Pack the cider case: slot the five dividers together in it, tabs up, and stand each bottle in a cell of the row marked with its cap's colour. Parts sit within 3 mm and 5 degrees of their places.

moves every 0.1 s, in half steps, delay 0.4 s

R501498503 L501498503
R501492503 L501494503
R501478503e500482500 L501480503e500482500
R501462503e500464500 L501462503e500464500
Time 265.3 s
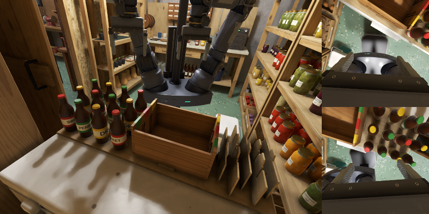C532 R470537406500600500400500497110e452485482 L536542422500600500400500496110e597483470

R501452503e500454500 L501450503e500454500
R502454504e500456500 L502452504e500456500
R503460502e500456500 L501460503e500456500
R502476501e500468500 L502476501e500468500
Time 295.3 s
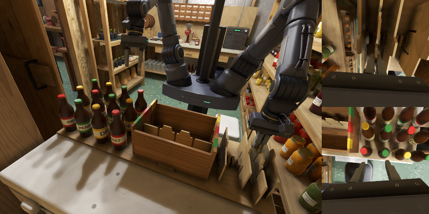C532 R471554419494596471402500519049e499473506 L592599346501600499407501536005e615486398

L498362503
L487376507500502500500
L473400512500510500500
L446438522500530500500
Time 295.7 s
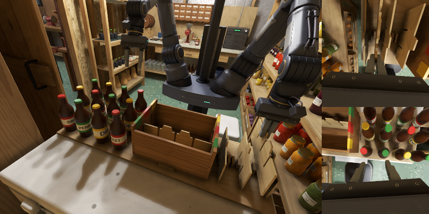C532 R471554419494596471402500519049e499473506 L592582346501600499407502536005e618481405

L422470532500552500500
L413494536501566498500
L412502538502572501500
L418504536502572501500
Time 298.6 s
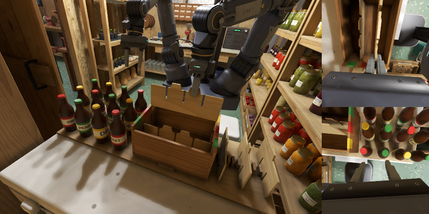C532 R470554419494596471402500519049e499473506 L532561370500600500537500593005e599483405

L503574502
L503580502
L502584501
L502580501
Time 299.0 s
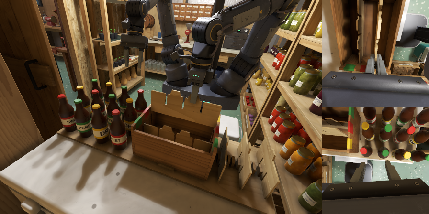C532 R470554419494596471402500519049e499473506 L533569369500600499537501593005e599484404

L502570504
L502554504
L502536501
L502522501500500500519
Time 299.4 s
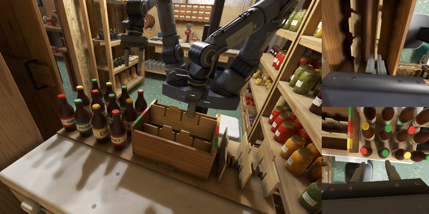C532 R470554419494596471402500519049e499473506 L533585369500600500537500593005e595488400

L502510501
hold
hold
hold
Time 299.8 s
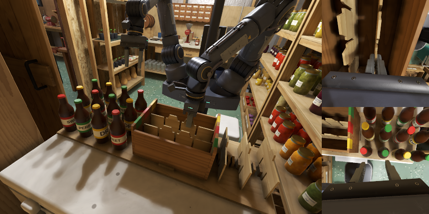C532 R470554419494596471402500519049e499473506 L533596369500600499536501593005e591492397

hold
hold
hold
L502484501
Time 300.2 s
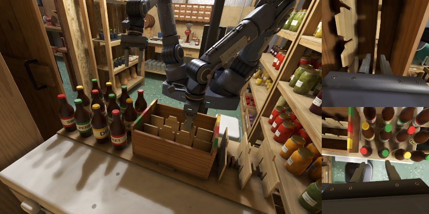C532 R470554419494596471402500519049e499473506 L533597369500600499536501593024e591492396

L502466501
L504438500
L510422499
L520430493500488500500
L530454487500472500500
L540480481500454500500
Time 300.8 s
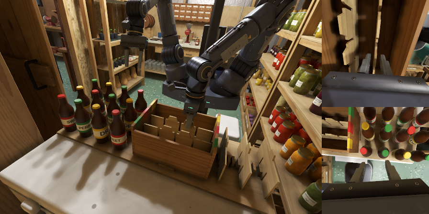C532 R470554419494596471402500519049e499473506 L533594369500600499536501593024e592491397

L547492478500440500500
L547500478500434500500
L544502479500432500500
L543506481500434500500
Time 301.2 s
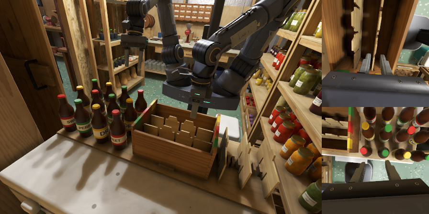C532 R470554419494596471402500519049e499473506 L536581368500600499528501596024e597486401

L542504482500434500500
L542504482500434500500
L542504482500432500500
L543504481500434500500
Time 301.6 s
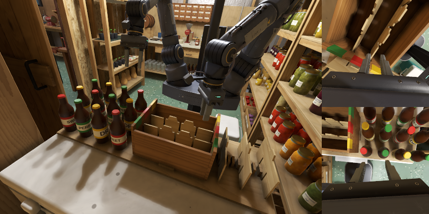C532 R470554419494596471402500519049e499473506 L545581363500600499484501599024e601484403

L544504479500436500500
L547504478500438500500
L546504480500444500500
L539504483500458500500
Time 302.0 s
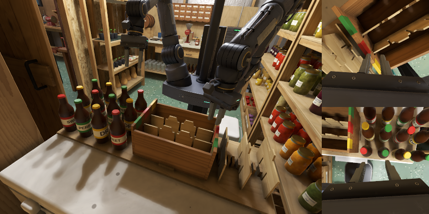C532 R470554419494596471402500519049e499473506 L553582359500600500440500580024e603482405

L529502489500476500500
L517500494500488500500
hold
hold
